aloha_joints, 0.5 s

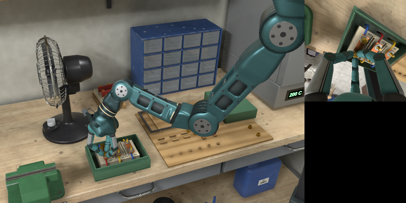R joints -19 22 87 23 -76 146, 517 192 77, 0 0 -100, -59 -81 0, 12, tips 0 -13 150, 12 7 151, -13 7 152. Torso joints 824. Base. Camera -111 836 833, 48 -70 -53, -82 -57 2
[-0.325, 0.380, 1.526, 0.396, -1.324, 2.547, 0.08, 0.000, -0.013, 0.150, 0.012, 0.007, 0.151, -0.013, 0.007, 0.152, 0.824, 0.000, 0.000, 0.000]

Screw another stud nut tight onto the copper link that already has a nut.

[-0.268, 0.596, 1.149, 0.710, -1.818, 1.549, 0.12, 0.000, -0.020, 0.152, 0.015, 0.008, 0.152, -0.015, 0.009, 0.151, 0.824, 0.000, 0.000, 0.000]
